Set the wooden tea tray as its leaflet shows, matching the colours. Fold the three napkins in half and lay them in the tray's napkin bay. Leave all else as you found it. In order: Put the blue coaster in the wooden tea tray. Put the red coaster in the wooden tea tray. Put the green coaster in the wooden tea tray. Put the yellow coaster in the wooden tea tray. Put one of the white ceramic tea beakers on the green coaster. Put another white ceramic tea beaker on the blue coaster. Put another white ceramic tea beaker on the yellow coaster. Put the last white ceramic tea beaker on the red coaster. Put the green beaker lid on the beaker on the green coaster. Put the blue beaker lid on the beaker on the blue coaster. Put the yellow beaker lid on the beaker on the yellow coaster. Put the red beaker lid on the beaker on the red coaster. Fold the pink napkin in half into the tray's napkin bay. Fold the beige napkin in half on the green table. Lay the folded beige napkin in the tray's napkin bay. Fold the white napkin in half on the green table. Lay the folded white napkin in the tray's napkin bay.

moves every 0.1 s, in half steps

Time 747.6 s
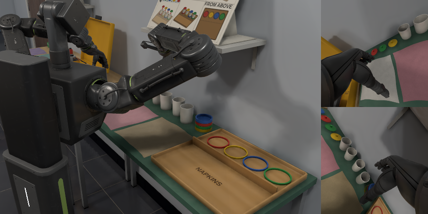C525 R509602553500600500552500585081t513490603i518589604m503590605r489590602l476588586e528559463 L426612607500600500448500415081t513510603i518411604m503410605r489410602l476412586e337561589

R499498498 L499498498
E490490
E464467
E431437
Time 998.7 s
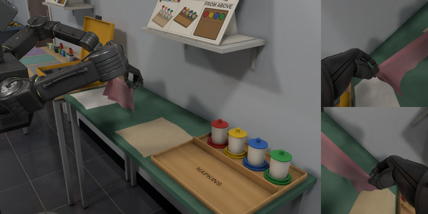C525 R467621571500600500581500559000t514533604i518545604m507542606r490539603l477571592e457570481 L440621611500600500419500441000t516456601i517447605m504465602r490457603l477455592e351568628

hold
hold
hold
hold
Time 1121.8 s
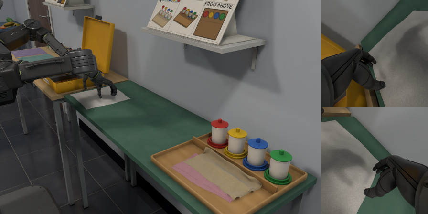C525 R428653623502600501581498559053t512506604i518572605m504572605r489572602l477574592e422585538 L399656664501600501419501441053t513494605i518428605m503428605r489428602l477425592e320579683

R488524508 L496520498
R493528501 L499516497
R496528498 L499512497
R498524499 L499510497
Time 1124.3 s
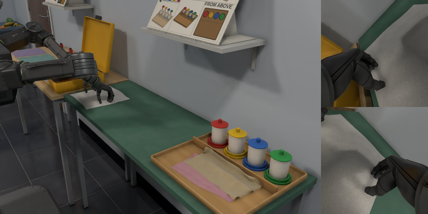C525 R426661624501600501581499559031t512511604i517556605m504554605r489554602l476555592e423589541 L399661663501600501419502441040t513493604i518440607m503440605r489447602l476424591e321583684

Ri500495500m500495500r500494500l500494500 Lm500505500r500506500
Rt501503500m500495500r500494500l500494500 Lm500505500r500506500
Ri500495500m500495500r500494500l501494500 Lm500506500r500506500
Ri500495500m500495500r500494500l501494500 Lt500497500m500501500r500502500l500501500
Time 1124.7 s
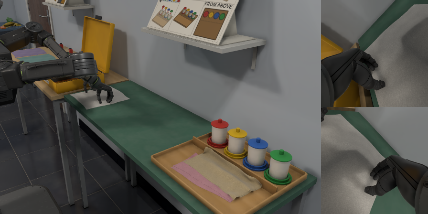C525 R426661624501600501581499559026t512511605i517551605m504548605r489548602l476549592e423589541 L399661663501600501419502441037t513492604i518442605m503443606r489453603l476424591e321583684

Ri500495500m500495500r500494500l500494500 Lt501486499i500506499m500504499r500495500
Ri500494500m500495500r500494500l500494500 Lt502474496i499512497m500507497l500502501
Ri500493500m500495500r500495499l500495500 Lt503468491i499516495m500511496r500496500l500503501
Ri500492499m500495500 Lt502472491i499514495m501511497r500502500l501502501
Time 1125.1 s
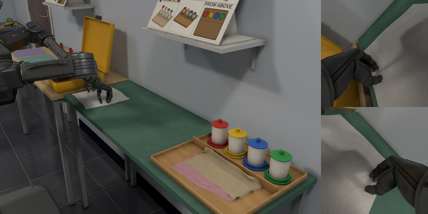C525 R426661624502600501581498559019t513513605i518547607m504542605r489540602l476541592e423589541 L399661663501600501419501441007t514471602i517453603m503450603r489450603l476426592e321583684

Rt500507500i500495499m500499500 Li500510497m501509498r500505500l501501500
Rt501518497i499490496m500497498r500499500 Lt501491497i500509498m500506499r500506500
Rt502530492i499487494m500494496 Lt501491497i500511497m500505500r500506499l500499500
Rt503535487i498484492m501491495 L498500499t501490496i499512496m500505500r500505499
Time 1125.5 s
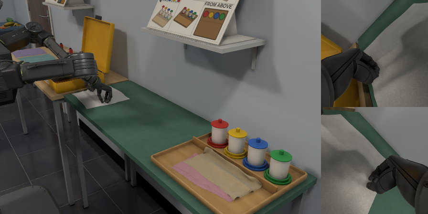C525 R426661624501600501581498559000t513527603i516537603m503538604r489538602l477540592e423589541 L399661663501600501419501441000t514463599i518457603m504458602r490456602l477429593e321583684

Rt502524490m501493497 Lt502488495i498512495m500505499r500505500
Ri500486493 Lt499507505i499499502m500499503r500504500l500502499
Rt503520491i498485492 Lt500506505i501500502m500501503r500503500l501503499
Rt503520491 Lt500503503i503501501m500502502
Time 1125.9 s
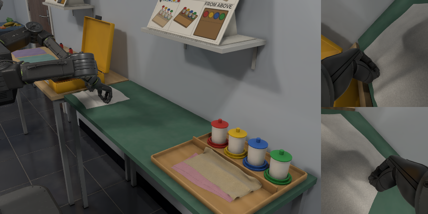C525 R426661624501600501581498559000t512533601i518538604m504535603r489538602l477540592e423589541 L399661663501600501419501441000t512466602i515457604m504460604r490461602l476429593e321583684

Rt503521491 L498500499t500497501i501504499
Rm501495497 L498502499t500495500i500505499m499500500l500502499
Lm500499500l500505500
Rt504520490 L498502499t500493500l500506500
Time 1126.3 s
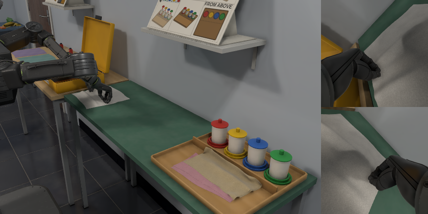C525 R426661624501600501581498559000t512535602i518538604m503535604r489538602l477540592e423589541 L399661663501600501419501441000t512467605i518459605m503461605r490462602l477432591e321583684

Rt504520490 Lt500493499l500506500
R500496500 L500500500t501491498i500501499m500502499l500506500
R498490499 L500496500t502482493i499509496m500506497l500510500
R497482501 L501488498t503471487i498514494m501509496l500514500
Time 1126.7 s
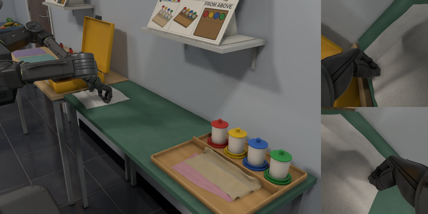C525 R426661624501600501581498559000t512535602i518538604m503535604r489538602l477540592e423589541 L399661663501600501419501441000t512465606i518458605m503460606r490462602l477439591e321583684

R497478501 L503482497t504468483i497518491m502510495l500517500
R497476501 L502478496l500515500
R498476499i498488494m501498498r500503500l500502500 L502478496t505474485i497518491
R498480499t502513494i499493497m500501499r500504500l500504500 L501482498t505475486
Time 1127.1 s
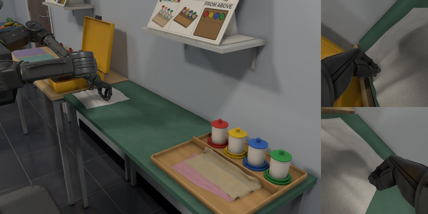C525 R426658624501600501581498559000t512535602i518538604m503535604r489538602l477540592e423587541 L400658663501600501419501441000t511457603i518459605m502462605r490462602l476458592e321581683

Rt501504498i500498499m500503500 Lt501506501i499499500m501497500r500497500l501500500
Rt500495501i500502501m499504501 Lm501496500r500496500l500496500
Ll500496500
Lt502494497i499508497m501500499
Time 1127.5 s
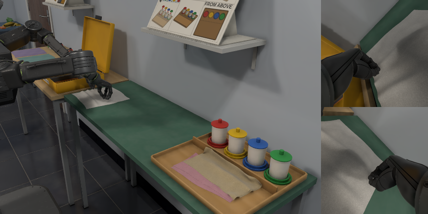C525 R426656624501600501581498559000t512532603i519539605m503540604r489542602l477543592e423586540 L400657663501600501419501441000t512460603i518455606m503460605r490459602l477458592e321581683

Rt501504499i500499500m500499500 Lt502489495i499510496m500502499
Rt502515494i499493497m500496498 Lt501496498i500507498m499500500
Rt503524488i498487493m501493496 Lt500501500i500504499m500499501
Rt503518491i498489495m501495497 Li500503499m500499501
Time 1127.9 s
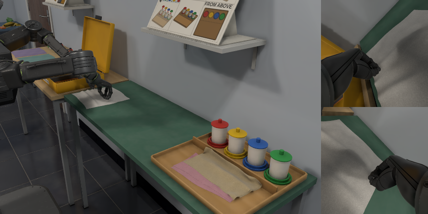C525 R426656624501600501581498559000t512536601i518539604m503539604r489542602l477544592e423586540 L400657663501600501419501441000t512459603i519456606m503460604r490458602l477456592e321581683

Rt502507497i499495498m500498499 Lt500502500i499502499m500498501
R499500497t501497501i501499500m499500500 Lt500502500
Rt501493502i502501501m499502501
Rt500494501 Lt500500499i500501500
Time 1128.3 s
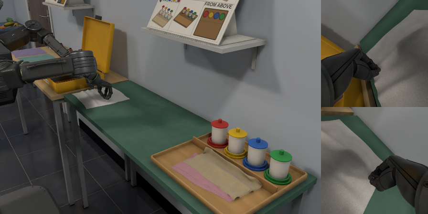C525 R426656624501600501581498559000t511533602i518540605m503540605r489542602l477544592e423586540 L400657663501600501419501441000t512462603i518458605m503461604r490458602l477456592e321581683

hold
Rt501503499i500499500m500499499
Rt502515495i499493497m501496498 Lt499500500i500501500
Rt503519493i499491496m501495497l500501500 Lt499501500m499497501
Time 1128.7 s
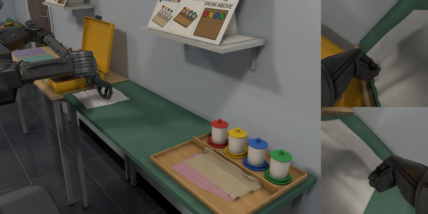C525 R426656624501600501581498559000t512533602i519539605m503540604r489542602l477544592e423586540 L400657663501600501419501441000t512461602i519457606m503460604r490458602l477456592e321581683

Rt502505498i500501500m500506501r499509502l498508502 Lt499510502i501492502m498489503r499491502l498492502
Rt500481504i500520504m499526503r499521503l497521502 Lt498528503i502476503m497473504r499480502l497479502
R497500501t500465504i498539503m500534502r500534500l500531499 Lt499539501i502467501m500462502r499466500l500467499
Rt500466503i499536501m500527500l502527496 Lt500532500i500473500m501473499r501473499
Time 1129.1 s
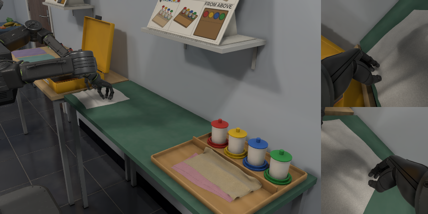C525 R426656624501600501581498559024t512522604i521555608m503561607r488561605l474563594e423586540 L400657663501600501419501441034t510484605i521437609m500436609r488439604l474437594e321581683

Rt500477500i498519499l503514497 Li498487498r501483498l502486497
R498498499t500490499i498509498m500508498r501507499l502507497 Lt501506499i498490498m501495498r501493499l502494498
Li498494498
Rt501500500 Li499494498m501498499
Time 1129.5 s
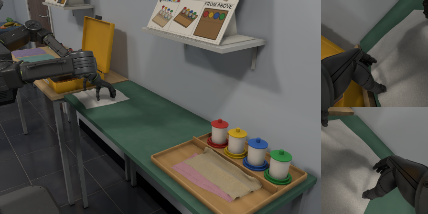C525 R426656624501600501581498559065t512500604i518578606m503577605r490579603l477577591e423586540 L400657663501600501419501441066t511501604i519424608m502421606r489422603l477422590e321581683

Ri500501499 Lt501500500i500496498m501500499
Li500497498
Lt501499501i500497498
Li500497498
Li500497498
R498500499 L498500499i500497498
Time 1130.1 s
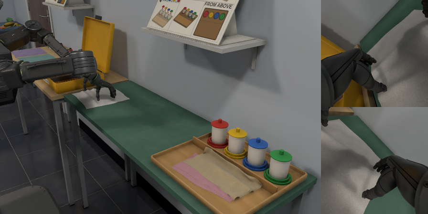C525 R426656624501600501581498559066t513500604i518578605m503578605r490579603l478577591e423586540 L400657663501600501419501441064t512500605i518425608m503421605r489421603l477421590e321581683

Li500497498
Li500497498
R498500499 L498500499i500496498
L498502499i500496498
R498500499 L498504499i500496498
L499508497i500496498
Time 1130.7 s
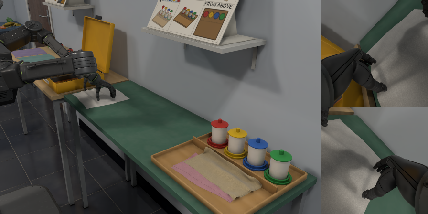C525 R426657624501600501581498559066t513500604i518578605m503578605r490579603l478577591e423587540 L400657663501600501419501441064t512500605i517425608m503421605r489421603l477421590e321581683

R498502499 L499508497i500497498
R498504499 L498508499i500497498
R498508499 L498508499i500497498
R498510499499500502500 L498508499i500496498
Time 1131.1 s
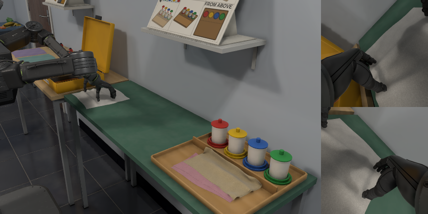C525 R426658624501600501581498559066t513500604i518578605m503578605r490579603l478577591e423587540 L400659663501600501419501441064t512500605i517425608m503421605r489421603l477421590e321582683

R498512499 L498508499i500496498
R498514499 L498508499i500496498
R498514499 L498510499i500496498
R498514499 L498510499i501491498
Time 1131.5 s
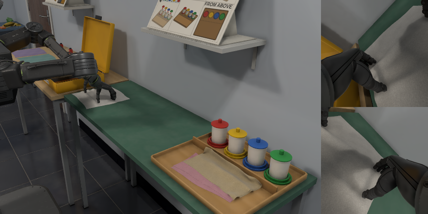C525 R426660624501600501581499559066t513500604i518578605m503578605r490579603l478577591e423588541 L400660663501600501419501441064t512500605i517425608m503421605r489421603l477421590e321583684

R498512499 L498508499i501493498
R498510499 L498506499i501494498
L498506499i500495498
Li500495498
Li500495498
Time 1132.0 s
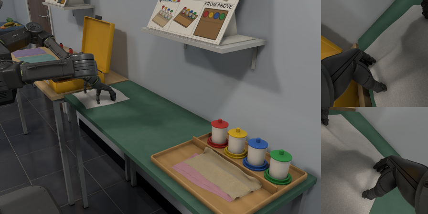C525 R426661624501600501581499559066t513500604i518578605m503579605r490579603l478577591e423589541 L400661663501600501419502441065t512500605i517422607m503421605r489421603l477421590e322584684

L500506500t501493501m500503500r500501500l500501500
Lt501480500i500501500m500506500
Rm500500501 Lt502469497i500508501m500509500
R500504500t500503500i500497500m500497501r500499500l499497501 Lt502468496i500509501r500501500
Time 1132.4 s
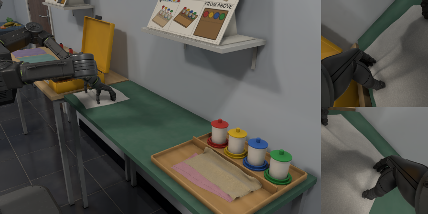C525 R426661624501600501581499559066t513500604i518578605m503579605r490579603l478577591e423590541 L400661663501600501419501441048t512488605i517426608m503428605r489422603l478425591e322584684

Rt500509500i500491500m500491500r500493500l499492501 Lt502471495i500509500m500507499r500503500l499499500
Rt500513500i500488500m500488500r500489500l499488501 Lt502479493i500514497m500512498r500509500l499504500
Rt500513500i500488500m500488500r500489500 Li500515496m500512498r500512500l499509500
Rt500513500i500495500m500488500r500490499 Li500516496m500510499r500511500l500509500
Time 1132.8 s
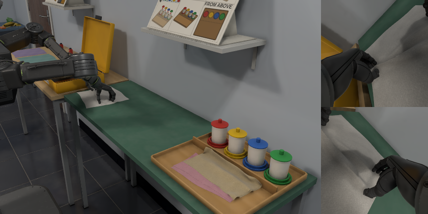C525 R426661625501600501581499559049t513507604i518566605m503572605r490568603l477564593e423589541 L401661663502600501419502441011t515460598i517433606m503441603r490432603l477431592e322584684

Rt500499500i500495500m500502500r500495499l500502499 Lt500496498i500515496m500507499r500509500l500508500
Rt501511499i500494499m500497499r500496500l500500499 Lt500497500i500513497m500508500r500510500l500509500
Rt501523497i499488498m501494499r500497500 Lt499503503i500508499m500505501r500509500l500509500
Rt502532493i499485497m501490499l500498500 Lt499507504i501503500r500507500l500507500
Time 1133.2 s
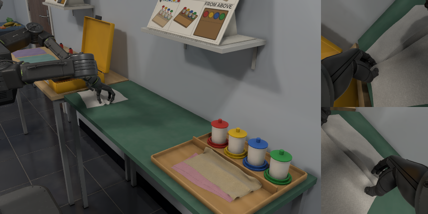C525 R426661625500600500581499559041t512511604i518560605m503569605r490563602l477564592e423589541 L400661663502600501419502441002t515459598i517441604m503448604r490442603l477441592e322584684

Rt503532492i499487497m500490499r500496500l500497500 Lt499508504r500506499l500505500
Ri500489497m500490498r500493500l500493500 Lt499507503i501502500l500504500
Rt500502500i500495500m500491500r500491500l500491500 Lt499506502i500500501
Rt499494503i500498501m500494500l500492500 Lt499505502m500500501r500502500
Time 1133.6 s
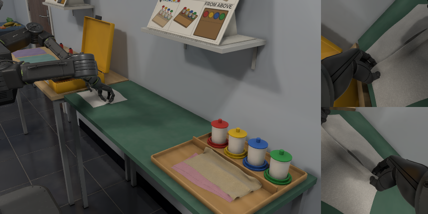C525 R426661625501600501581499559004t514537599i517548603m504558604r490555602l476556592e423590541 L400661663502600501419502441011t513468603i517441605m503449604r490448602l476446592e322584684

Rt499493504m500497501r500494500l500494500 Lt500504501
R496502498500500500500t499493503i500500501r500496500l500496500 Lt500503501l500501500
Rt499494502r500496500l500497500 Lr500501500
Rt500495501l501497500
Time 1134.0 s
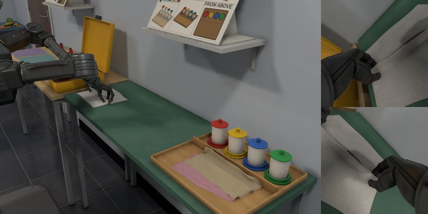C525 R426661625501600501581498559011t513529603i517548604m503558605r490549602l476551592e423590541 L400661663501600501419502441013t513470603i517441605m503449605r490449602l476447592e322584684

Rt500496501r500498500 Lt500502501
Rt500497501i500501500
Rt500497501i500502501
Rt500496501m500498500 Ll500501500
hold
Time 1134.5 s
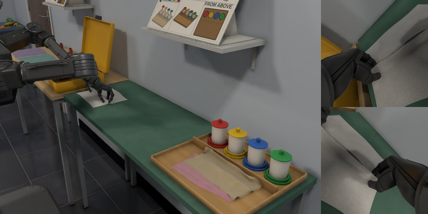C525 R426661625501600501581498559012t513528603i517548605m503557605r490548602l477549592e423590541 L400661663501600501419502441013t513470604i517441605m503449605r490449602l476448592e322584684

R499504497 Lm500501500r500501500
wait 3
Rt500503499i500498499m500498500 Lt500496499i500503500m500502500
Rt501513496i500493497m500495499 Lt501486495i500508498m500505498
Rt502522491i500488495m500492498 Lt503477489i500514496m501508497
Rt503522490i500488495r500499500l500499500 Lt503478489i500516496m501508497l501501500
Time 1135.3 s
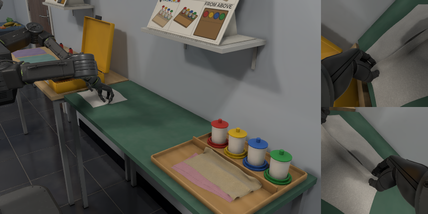C525 R426661625501600501581499559004t513533602i517545603m503554604r490548602l477549592e423590541 L401661663501600501419502441000t514459600i517443605m503453604r490450602l476448592e322584684

Rm500493498 Lt502486492i500514496r500501500
Ri499488495m500494498r500498500l500498500
Rt503518492m500494498r500498500l500498500 Lt501488494i500512496m500507498r500502500l500502500
Ri498487495m500494498r500498500l500498500
Rt502519491m500493498r500498500l500498500 Li500513496m500507497
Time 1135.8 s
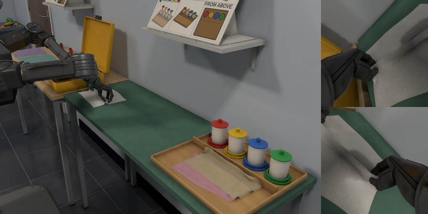C525 R426661625501600501581499559000t514535601i519546604m503551604r490545602l477547592e423590541 L400661663501600501419502441000t515456599i518446605m504453605r490452602l477451592e322584684

Ri497485495r500498500l500498500 Lt501487493m500508497r500501500l500501500
Rt502520490i497485494m501492497r500498500l500498500 Lr500501500l500501500
Rr500498500
Ri499484493r500498500l500498500 Lt501486492i499514495r500501500l500501500
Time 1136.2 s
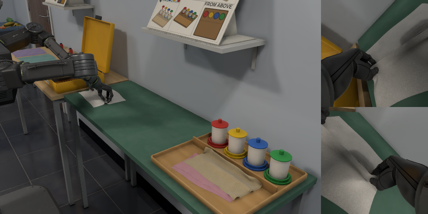C525 R426661625501600501581499559000t512536601i517545605m503550604r490543602l477545592e423590541 L400661663501600501419502441000t515456599i518446605m503455604r490453602l477452592e322584684

Rt504521490
Rm500492497
hold
Rm500493498r500499500l500499500
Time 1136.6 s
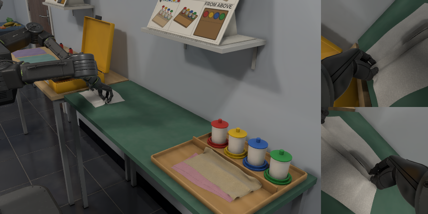C525 R426661625501600501581499559000t512539601i522544605m503548604r490542602l477543592e423590541 L400661663501600501419502441000t515456599i518445605m503455604r490454602l477452592e322584684

Ri494485493
Rm501493497r500499500
Rt504518490i494484493r500499500l500499500
hold
hold
Rr500499500
Ri496484492m500493497
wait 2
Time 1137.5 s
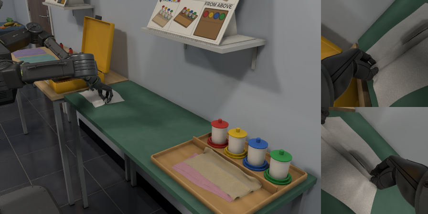C525 R426661625501600501581499559000t511539601i518544606m503547604r490540602l477542592e423590541 L400661663501600501419502441000t515456599i518445605m503455604r490454602l477452592e322584684

Ri498483492
Ri498483492
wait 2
R499502497 L496502498
R499500497 L496500498
R499498497 L496496498
R496494498 L498494499
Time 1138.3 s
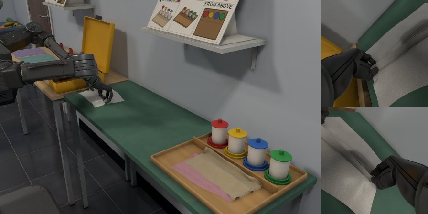C525 R426661625501600501581499559000t511539601i518544606m503548604r490540602l477542592e423589541 L400661663501600501419501441000t515456599i518445605m503455604r490454602l477452592e322584684

R496492498e498490504 L498492499500502500500
R498490499 L498490499e498490499
R498490499 L498490499r500501500e498490499
R498488499 L498488499e498490499
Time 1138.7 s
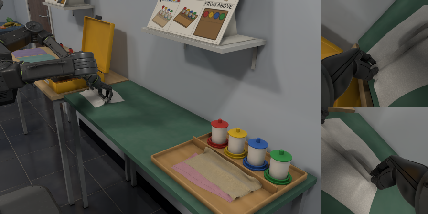C525 R426660625501600501581499559000t511539601i518544606m503547604r490540602l477542592e423588541 L400660663501600501419501442000t515456599i518445605m503456604r490454602l477452592e321582684

R499484497 L499484497e498490499
R499480497 L499480497e499486497
R498478499 L499478497i499515495e496490500
R498476499 L498476499e496488498
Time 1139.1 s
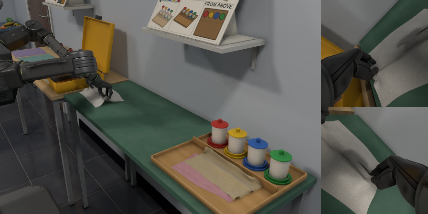C525 R426657624501600501581499559000t511539601i518544606m503547604r490540602l477542592e423586541 L400657663501600501419501442000t515456599i518445605m503456604r490455602l477452592e321580683

R498476499 L498476499
R498476499 L498476499l500501500
R498476499 L498476499
R498476499 L498476499
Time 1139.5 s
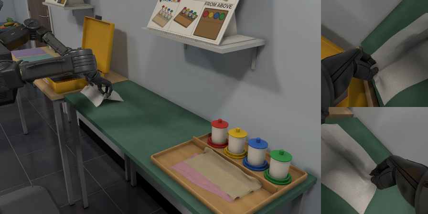C525 R426654625501600501581499559000t511539601i518544606m503547604r490540602l477542592e422585540 L400653663501600501419501442000t515456599i518446605m503457604r490455602l477453592e320578683

R498476499 L498476499
R498476499 L498476499m501505497
R498478499 L498478499
R498480499 L498480499
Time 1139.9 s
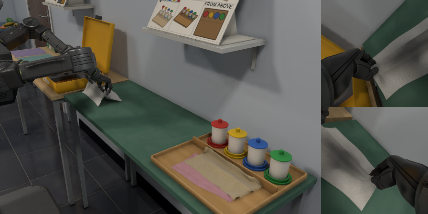C525 R426650625501600501581499559000t511539601i518544606m503547604r490540602l477542592e422583539 L400649663501600501419501442000t515456599i518446605m504456604r490455602l477453592e319577683

R498484499 L498484499
hold
hold
hold
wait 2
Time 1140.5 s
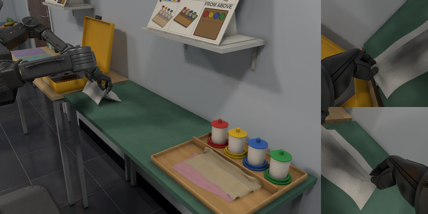C525 R426648625501600501581499559000t511539601i518544606m503547604r490540602l477542592e422582539 L400648663501600501419501442000t515456599i518446605m504456604r490455602l477453592e318576683

R499490497 L498490499
R501480498 L496480498497500501500
R500470500497500501500 L497470497
R498464499 L495464496
